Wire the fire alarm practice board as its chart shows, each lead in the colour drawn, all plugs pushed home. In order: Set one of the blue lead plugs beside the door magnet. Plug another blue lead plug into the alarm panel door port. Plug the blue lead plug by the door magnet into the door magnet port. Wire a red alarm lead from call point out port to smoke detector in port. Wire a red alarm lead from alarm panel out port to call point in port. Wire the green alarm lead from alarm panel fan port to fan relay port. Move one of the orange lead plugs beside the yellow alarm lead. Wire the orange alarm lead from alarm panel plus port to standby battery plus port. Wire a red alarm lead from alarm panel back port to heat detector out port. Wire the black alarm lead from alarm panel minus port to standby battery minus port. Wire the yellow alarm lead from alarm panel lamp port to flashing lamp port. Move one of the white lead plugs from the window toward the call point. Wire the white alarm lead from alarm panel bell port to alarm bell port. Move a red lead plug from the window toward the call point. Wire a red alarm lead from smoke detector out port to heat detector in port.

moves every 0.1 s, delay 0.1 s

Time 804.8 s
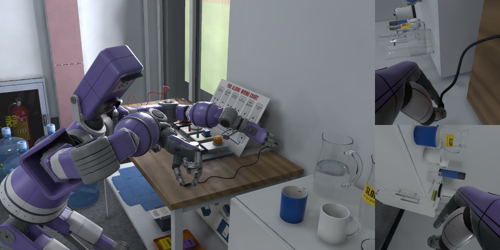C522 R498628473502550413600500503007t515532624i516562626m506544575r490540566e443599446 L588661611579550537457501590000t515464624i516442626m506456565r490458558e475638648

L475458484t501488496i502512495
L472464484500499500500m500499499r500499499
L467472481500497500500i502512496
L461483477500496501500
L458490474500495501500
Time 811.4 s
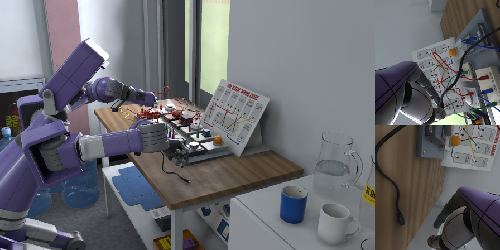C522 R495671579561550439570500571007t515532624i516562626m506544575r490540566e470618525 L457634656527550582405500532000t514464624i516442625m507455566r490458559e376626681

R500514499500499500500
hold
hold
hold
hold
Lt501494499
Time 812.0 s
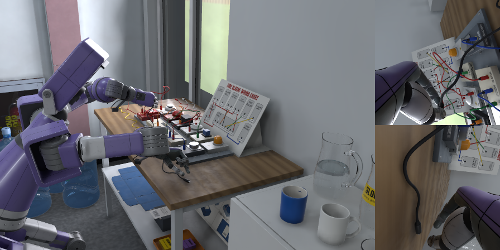C522 R495679579563550440569500572007t515532624i516562626m506544575r490540566e470622526 L457634656527550582405500532000t514464624i516442625m507455566r490458559e376626681

hold
R500499500
hold
hold
hold
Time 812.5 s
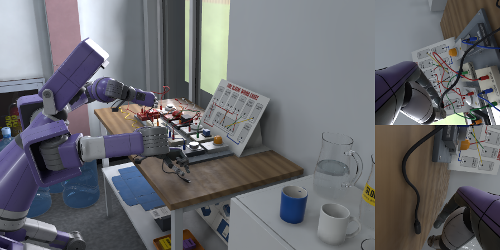C522 R495678579563550440569500572007t515532624i516562626m506544575r490540566e470622526 L457634656527550582405500532000t514464625i516442625m507455566r490458559e376626681

R500504500
R500508501500501500500
R500513501
R500516502500501500500
R500515501500501500500
R500511500
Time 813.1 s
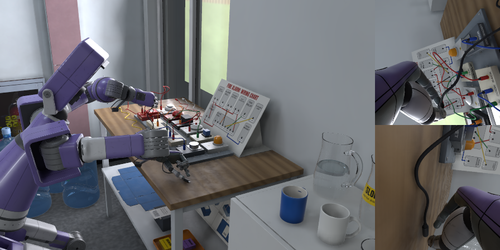C522 R495683580562550439570500571007t515532624i516562626m506544575r490540566e471625528 L457634656527550582405500532000t514464625i516442625m507455566r490458559e376626681

R500508500
R500504501
R500502500
hold
hold
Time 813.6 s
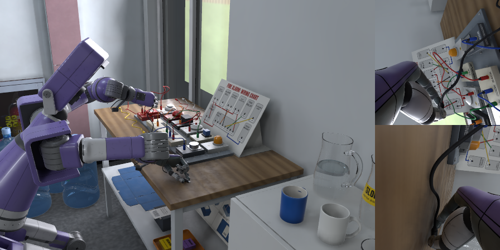C522 R495687580561550439571500571006t515532624i515562626m506544575r490540566e471628529 L457634656527550582405500532000t514464625i516442625m507455566r490458559e376626681

Rt500505500i500494500
hold
Rt500505500i501492500
Rt500505500i501491499
Rt501504499i501492498m500500499 Lt502493498i501506499
Rt502509497i502489496m500500497r500500498
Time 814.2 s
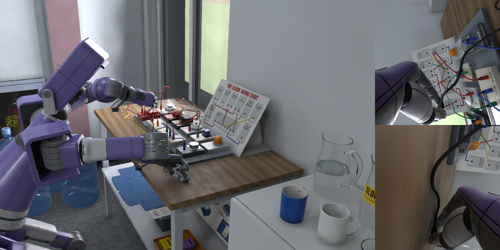C522 R495687580562550439571499571001t514535625i515559627m506544575r490540566e471628529 L457634656527550582405500532001t515464625i516442626m507455566r490458559e376626681

Rt502513495i503485494r500500497
Rm500500497r500500497
Rt501511496m500500497r500500497
Rm500500497r500500497
Rm500500497r500500497
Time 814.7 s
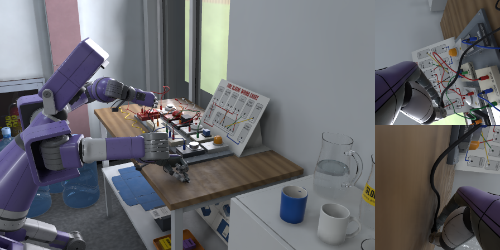C522 R495687580562550439571499571000t515537624i516558626m506544570r490540562e471628529 L457634656527550582405500532000t516464625i516441626m507455566r490458559e376626681

hold
Ri502486495m500500497r500501497
R500501500t502513496i503484494m500500497 L500500500499500500500t500493498i501508497
R500498500t502514495m500500497 L501499500498499499500
R500494500i503484494m500500497r500501499 L502498500496498498500
R500490500m500501498 L503497499493496498500m500500499r500500499
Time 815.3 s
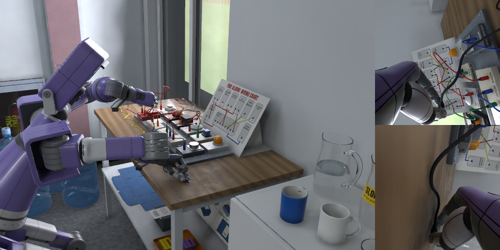C522 R495686580561550439571500571000t515536624i517557626m506544565r490541557e471627529 L457634656527551582405501531000t515464625i516442626m507455566r490458559e376626681

R500485500t501510497i501488496m500501498r500501499e500489497 L504496499490495497500
R500482499501501500500t501506498i500492497r500501499e499486499 L505495498488494496500
R501479500502501500500t501507498m500499501r500501500 L506494498487493495500
R501476501504502501500m500499502r500500501 L507494498486492495500
R501473501508503503500i501493498 L509494497485492495500
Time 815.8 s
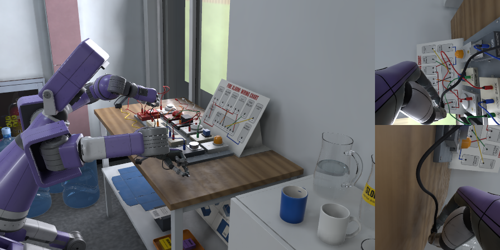C522 R495678580561551439571499570001t515535624i516557626m506545563r490543556e470622527 L459632655523564573403512521000t515464625i516442626m507455565r490458558e379626679

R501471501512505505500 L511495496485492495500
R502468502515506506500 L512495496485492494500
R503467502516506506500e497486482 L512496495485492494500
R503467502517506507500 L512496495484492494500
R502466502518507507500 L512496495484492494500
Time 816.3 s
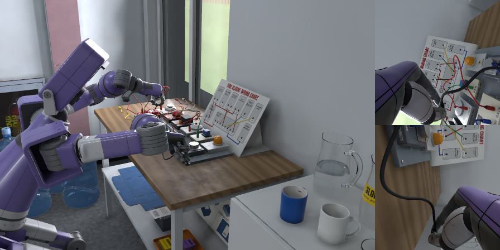C522 R496663581551568448577490563001t515535624i516558626m506544564r490542557e470616519 L465630653520580556403524501000t515464625i516442626m507455565r490458558e385627677

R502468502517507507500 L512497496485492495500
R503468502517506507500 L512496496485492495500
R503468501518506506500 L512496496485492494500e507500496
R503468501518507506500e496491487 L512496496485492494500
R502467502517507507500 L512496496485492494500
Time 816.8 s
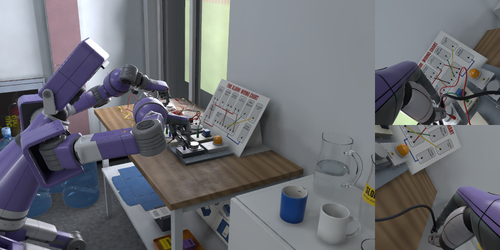C522 R496648583537587466585484550001t515535624i516558626m506544564r490542557e468612511 L471629650522591536407530480000t515464625i516442626m507455565r490458558e391628674

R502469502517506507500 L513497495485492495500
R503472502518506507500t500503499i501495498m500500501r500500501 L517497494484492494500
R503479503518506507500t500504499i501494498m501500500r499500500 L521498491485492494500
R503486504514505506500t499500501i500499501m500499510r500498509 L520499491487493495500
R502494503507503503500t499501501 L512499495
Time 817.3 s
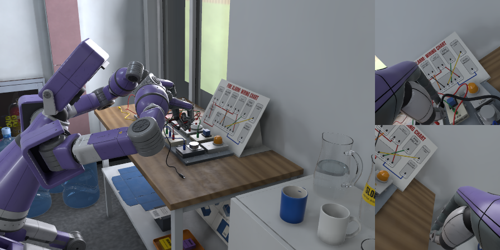C522 R497631585521598496593481532000t516540623i517552624m507544565r490542557e467610506 L480627645528595511416530456000t515464625i516442626m507455565r490458558e397630670

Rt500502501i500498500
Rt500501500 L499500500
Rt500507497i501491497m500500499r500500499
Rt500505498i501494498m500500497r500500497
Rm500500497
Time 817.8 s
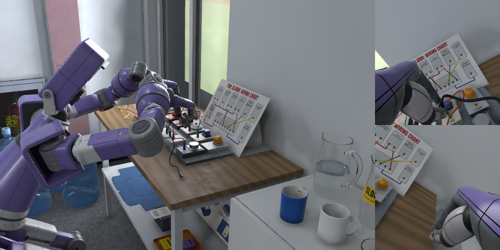C522 R497630586518598502594482528000t515540624i517551626m506543574r490540566e467610506 L483627644530595506418529451000t515464625i516442626m507455565r490458558e399631668

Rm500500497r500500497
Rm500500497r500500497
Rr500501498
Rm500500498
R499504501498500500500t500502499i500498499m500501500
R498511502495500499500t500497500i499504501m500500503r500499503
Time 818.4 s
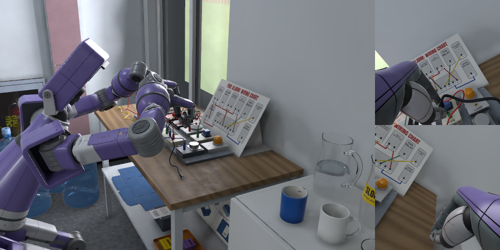C522 R497630586518598501594482528000t515540624i517551625m506544569r490541561e467610506 L483627644530595506418530451000t515464625i516442626m507455565r490458558e399631668

R496523503490500498500t500492500i499510500m500500505r500499505
R494532505485500497500t500492500i499510500m500500505
R493539505481501497500t500495500
R492541506480501497500m500500501e503502530
R493538506481501497500e500494528
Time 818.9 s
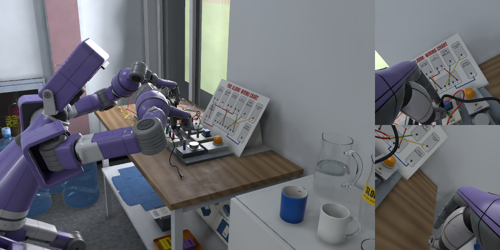C522 R495645587522595477594486532006t515532624i516561626m506544575r490540566e469612514 L483627644530595506418530451000t515464625i516442626m507455565r490458558e399631668

R493534505481500497500e498492531
R495528505481500497500e496490532
R496522504482500497500e494489532
R496517503483501497500e492489532
R496517503483501497500e491492533
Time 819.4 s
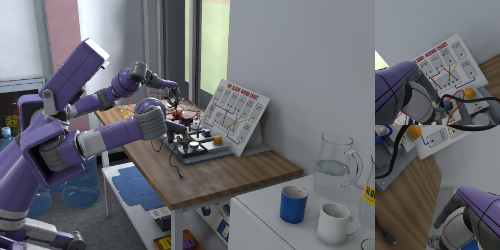C522 R492660589527582449593491535006t515532624i516562626m506544575r490540566e467608531 L483627644530595506418530451000t515464625i516442626m507455565r490458558e399631668

R497518504483500497500e490494533
R498520503483500498500e491501532
R498524502484500498500e493511531
R499530502486500498500
R499529502489500498500
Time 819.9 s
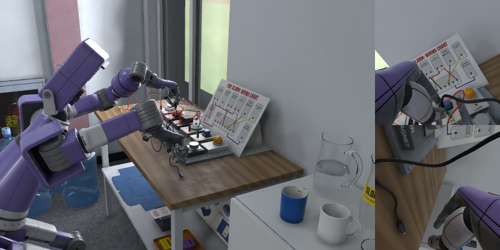C522 R491671589530558424593498536006t515532624i516562626m506544575r490540566e463608548 L483627644530595506418530451000t515464625i516442626m507455565r490458558e399631668

R499523501493500499500
R500512500497500499500
R500504500
hold
R500500500
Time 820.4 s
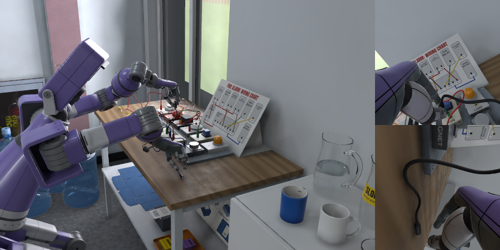C522 R491679589531550419593500536006t515532624i516562626m506544575r490540566e461615555 L483627644530595506418530451000t515464625i516442626m507455565r490458558e399631668

hold
R500502500
R500506500
R500511500499501500500
R500515501
R500515501
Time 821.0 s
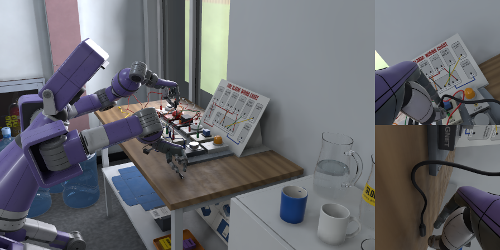C522 R491682589530550419594500535006t515532624i516562626m506544575r490540566e462617556 L483627644530595506418530451000t515464625i516442626m507455565r490458558e399631668

R500512500
R500509500
R500505500
R500502500
R500501500500501501500
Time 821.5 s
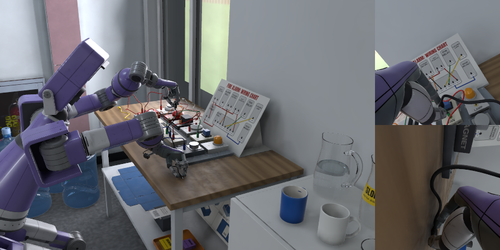C522 R491687589530550419594500535006t515532624i516562626m506544575r490540566e461621557 L483627644530595506418530451000t515464625i516442626m507455565r490458558e399631668

hold
R500501500500500500500
hold
Rt500501500i500499500
Rt500505500i500495500
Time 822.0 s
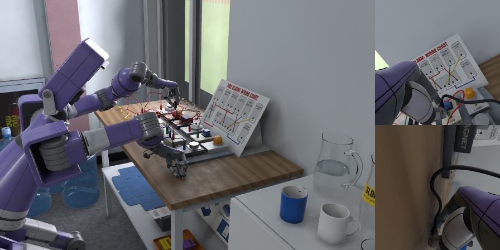C522 R491687589530550418594500534006t515532624i515562626m506544575r490540566e461621558 L483627644530595506418530451000t515464625i516442626m507455565r490458558e399631668

hold
Rt500504500i501493499
Rt501500500i501492499
Rt501503499i501494498
Rt501508498i502491497m500500498r500500498
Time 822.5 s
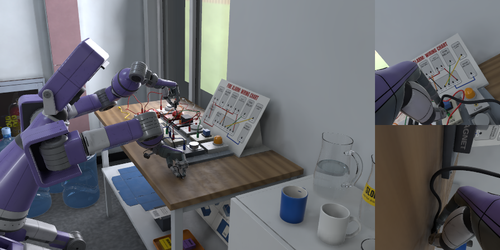C522 R491687590530550418594500534002t515535625i516559627m506544574r490540566e461621558 L483627644530595506418530451000t515464625i516442626m507455565r490458558e399631668

Rt501513496i502488495m500500497r500500497
Rt501512496m500500497r500500497
Ri502487496m500500497r500500497
Rm500500497r500500497
Rm500500497r500500497
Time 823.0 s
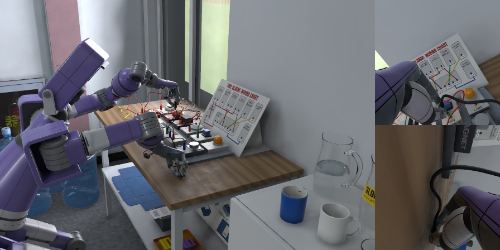C522 R491687589530550418594500534000t515536624i516558626m506544570r490540562e461621558 L483627644530595506418530451000t515464625i516442626m507455565r490458558e399631668

hold
Ri502487495m500500497r500501497
R500495500t502514495i503485494m500500497 L501500500498499500500
R500487500m500500497r500501498e499489499 L502500499497498499500
R500474500502500500500t501511496i502489496m500500497r500501499e500480494 L504501499494497499500
R500465500504501501500t501507498i501493498e500473488 L506501498492496499500
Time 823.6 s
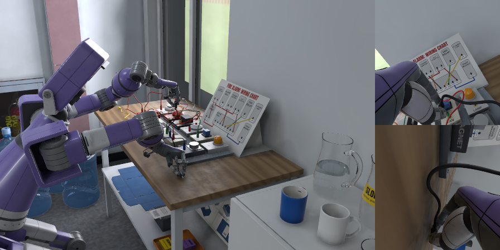C522 R491684589530550418594500534000t515536624i517557626m507544566r490542557e461619557 L484627644531595505419529450000t515464625i516442626m507455565r490458558e399631668

R502461499509502502500 L507501498492496499500
R504464499514502503500 L507500497493497498500
R504467499518503503500m500500501r500500501 L507502497493497498500
R503468499519503503500t501509498i501491497 L507501497494497499500
R503468499519503504500m500501500r500501500 L507501497494497499500
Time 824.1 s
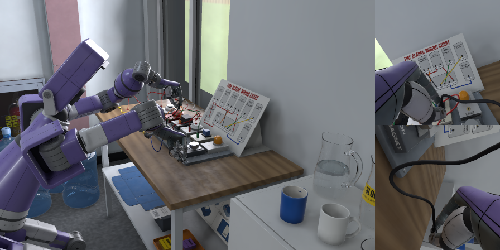C522 R492667590525566429595497531000t515536624i517558626m507544564r490542557e463607546 L487627642533594493423523441000t515464625i516442626m507455565r490458558e402632666

R504469499519503504500t501507498i500492498 L507501497495497499500
R504469499519503503500e500485471 L507502497495497499500
R504468499520503503500m500499501r500499501 L508501497494497499500
R503468498520504504500 L507501497494497498500
R504471498519504504500 L507501497494498498500
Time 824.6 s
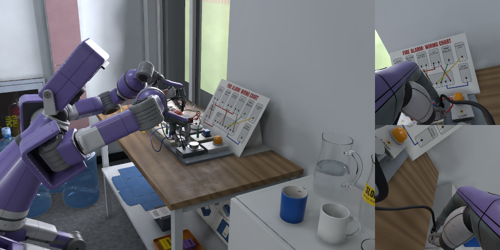C522 R493650590518588457597493525001t515536624i516558626m507545564r490543557e464599530 L491628640535592485426518435000t515464625i516442626m507455565r490458558e404633663

R504471498519503503500 L508501498494497499500
R504472498519503503500 L508501497495497499500
R506477499519503504500 L512502495495497499500
R507485500519503504500e500504477 L516503493494497499500
R509492500520503503500e500506476 L521503491493497499500
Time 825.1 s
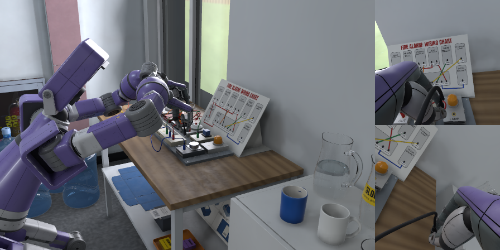C522 R495636591509599489598493516000t515536624i516558626m507544565r490542558e464599516 L496628638538590478430512429000t515464625i516442626m507455565r490458558e407634660

R510495500520503503500 L523503489494497499500
R510497501519503503500 L523503489494497498500t500492497
R511498501519503504500 L524504489494497498500i501507498r500499500
R510498501520503504500 L524504489494497498500
R510499501520503503500 L524503489494497499500t501492498
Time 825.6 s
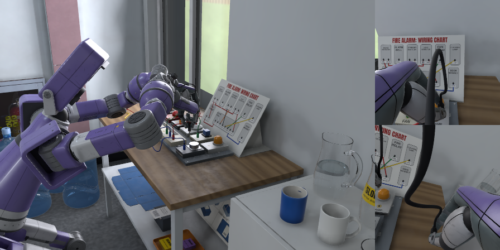C522 R500633593503597524600495508000t515536624i516558626m507544565r490542558e465604505 L508630632541586469434505425000t514464624i516442626m507455565r490458558e414634652

R508499501516502502500 L519502491495497499500t501491497i501509497m500500499
R506499501512502502500 L514502493496498499500t502489497i502511497r500500499
R503499501507501501500 L508502496t501492498i501508498m500500498
L503500499499499499500t501493498i501507498m500500499
R500500500
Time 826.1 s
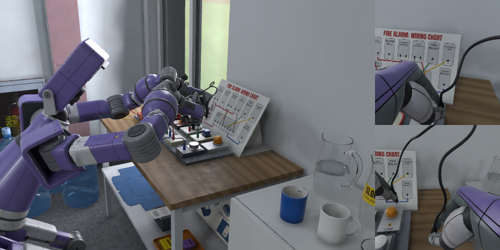C522 R504632594501587549600498503000t515536624i516558626m507544565r490542558e465611498 L517632628544582464437499422000t515463624i516442626m507455564r490457557e418632644

R500500500500500500500 Lm500500501r500500501
hold
Ri502491497
hold
R499501501
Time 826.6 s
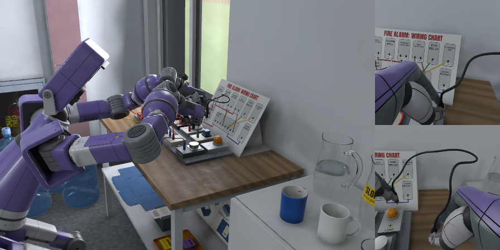C522 R504632594501587549600497503000t515536624i516558626m507544565r490542558e465611497 L517631628544582464438499422000t514463624i516441626m507455565r490458558e418632644

hold
hold
hold
hold
hold
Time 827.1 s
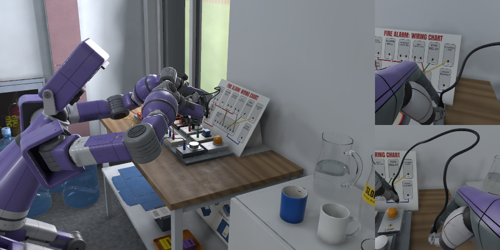C522 R503632594501587549600497503000t515535624i517557626m507544565r490542558e465611497 L517631628544582464438499422000t514463624i516441626m507455565r490458558e418632644

hold
hold
hold
B500503500
B501506500
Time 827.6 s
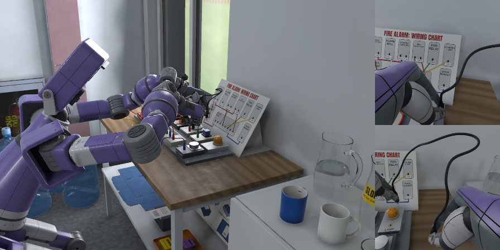C522 R503632594501587549600497503000t515535624i517557626m507544565r490542558e465611497 L517631628544582464438499422000t515463624i516441626m507455565r490458558e418632644

R500500501 B501510500
B501513500
B501516500
B502518500
B502520500
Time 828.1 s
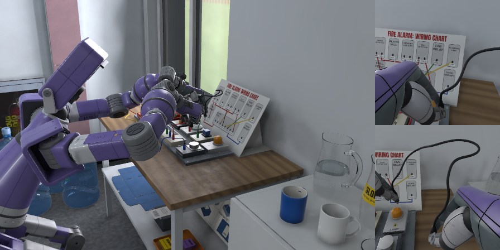C522 R501632599501587549600497503000t515535624i517557626m507544565r490542558e463611503 L515631633544582464438499422000t515463624i516441626m507455565r490458558e416632650

B502523500
B502527500
B503529501
B503531501
B503532500
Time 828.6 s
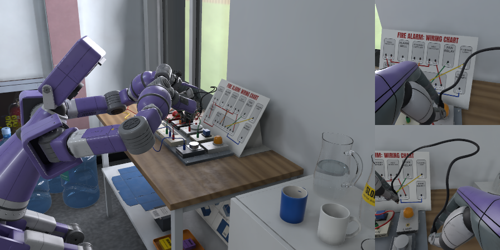C522 R497632610501587549600497503000t515535624i517557626m507544565r490542558e458611515 L511631643544582464438499422000t515463624i516441626m507455565r490458558e412632662

B503535500
B503536500
B503537500
B504539500
B504540500
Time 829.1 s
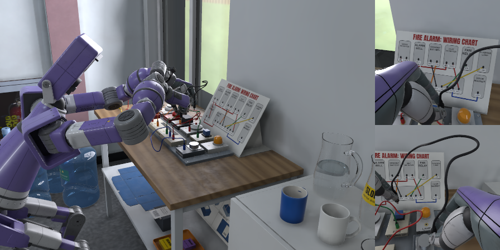C522 R490632629501587549600497503000t515535624i517557626m507544565r490542558e451611532 L503631663544582464438499422000t515463624i516441626m507455565r490458558e405632679

B504540500
Lt502493498 B503540501
B503539501
B503539500
B504539500
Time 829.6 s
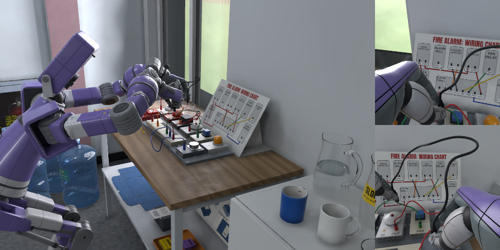C522 R482632649501587549600497503000t515535624i517557626m507544565r490542558e443611553 L495631683545582464438499421000t515464624i516441626m507455565r490458558e396632699

B504539500
B504538500
B503537500
B503536500
B503534501
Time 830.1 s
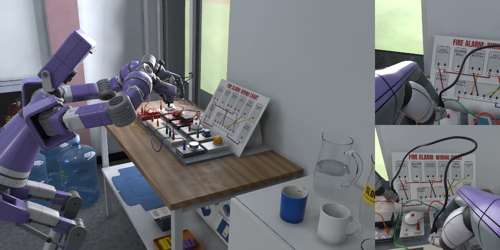C522 R475632667501587549600497503000t515535624i517557626m507544565r490542558e436611572 L489631700545582464438499422000t515464624i516442626m507455565r490458558e389632719

B503532501
B503530500
B502528500
B502525500
B502523500
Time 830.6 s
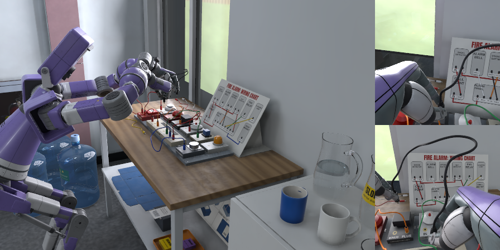C522 R468632684501587549600497503000t515535624i517557626m507544565r490542558e430611587 L482631718545582464438499421000t515464624i516442626m507455565r490458558e383632734

B502520500
B502517500
B501514500
B501511500
B501508500
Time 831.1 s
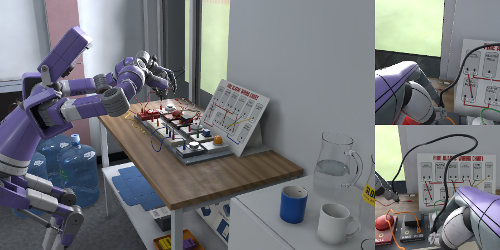C522 R464632694501587549600497503000t515535624i517557626m507544565r490542558e426611597 L478631728545582464438499421000t515464624i516442626m507455565r490458558e379632744

hold
Lt500493498i501508497
hold
hold
hold
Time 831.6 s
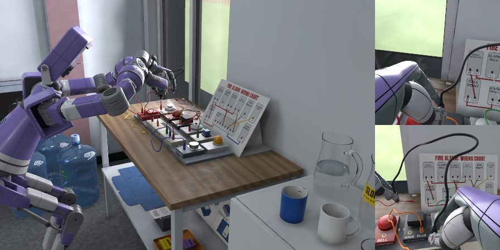C522 R464632696501587549600497503000t515535624i517557626m507544565r490542558e425611599 L477631729545582464438499421000t515464624i516442626m507455565r490458558e378632746

hold
hold
hold
R500506499 L500506499
R501514498t501509498i501490497 L501515498t500492497i501509497
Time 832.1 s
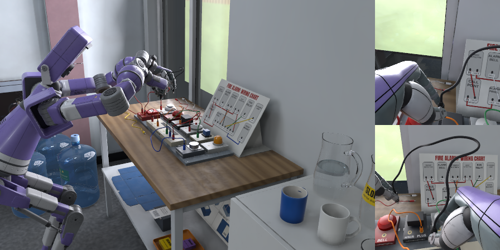C522 R464632696501587549600497503000t515535624i517557626m507544565r490542558e425611599 L477631729545582464438499421000t515464624i516442626m507455565r490458558e378632746

R503526497m500501499r500501499 L503526497t500491497m500500499r500500499
R504536496t501510497 L503535496
R503542496 L503543496
R502545497m500500499r500500499e499517491 L503546496m500500499r500499499
R501541499 L503541496
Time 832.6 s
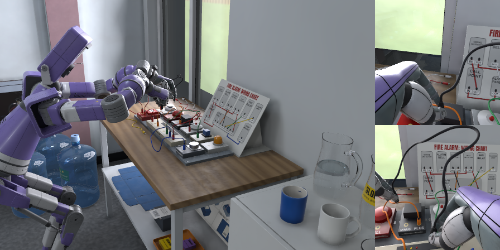C522 R465647694501587549600498503000t515536624i516557626m507545564r490543557e426618596 L478646728545582464438499421000t515464624i516442626m507455564r490458557e377642746

R499532502 L502533497
R498523504 L501523498
R497514504 L500513500e497504503
R498506502 L500505500e499500502
L500501500
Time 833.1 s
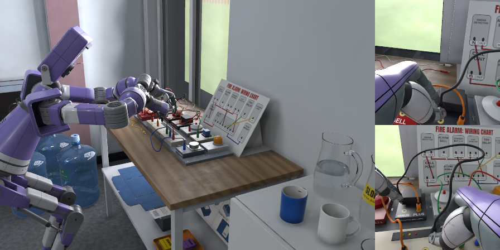C522 R464663695500587549600498503000t515536624i516557626m507545563r490543556e426624596 L479662726545582464438499421000t515464624i516442626m507455563r490457556e375651746

hold
hold
hold
hold
hold
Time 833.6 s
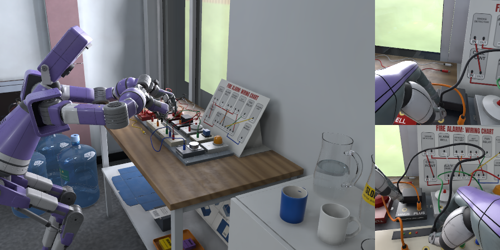C522 R464663695501587549600497503000t515536624i516557626m507545563r490543556e427625596 L479663726545582464438499421000t515464624i516442626m507455563r490457556e375651746

R500499500
hold
hold
hold
hold
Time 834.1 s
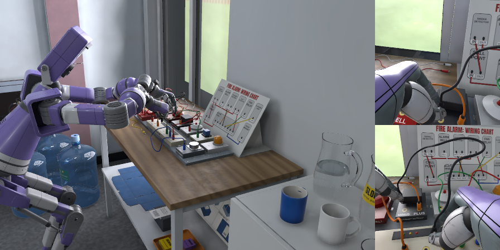C522 R464663695501587549600497503000t515536624i516557626m507545563r490543556e426624596 L479662726545582464438499421000t515464624i516442626m507455563r490457556e375651746

hold
hold
hold
R498505503499500500500 L502505501502500501500
R496510507498501500500t501510497i502488496 L504510502504500502500
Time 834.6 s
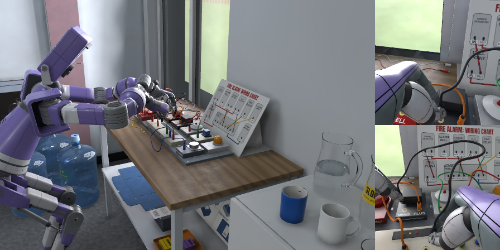C522 R464663695501587549600497503000t515536624i516557626m507545563r490543556e427624596 L479662726545582464438499421000t515464624i516442626m507455563r490457556e375651746

R496514508497501500500 L506514501t502491498i502510497
R497514507 L506515500502500501500
R498512504 L503514500
R499509501 L501509500t500490497
R499505500 L500505500
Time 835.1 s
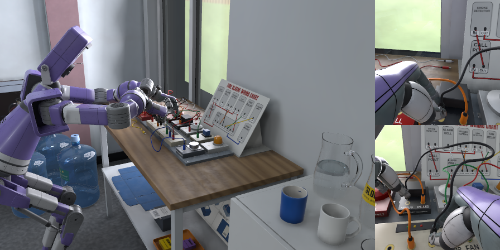C522 R463669698501589546600498503000t515536624i516557626m507545563r490543556e428627600 L481669727542585468438501422000t515464625i516442626m507455563r490457556e376652743

L500502500
hold
hold
hold
hold
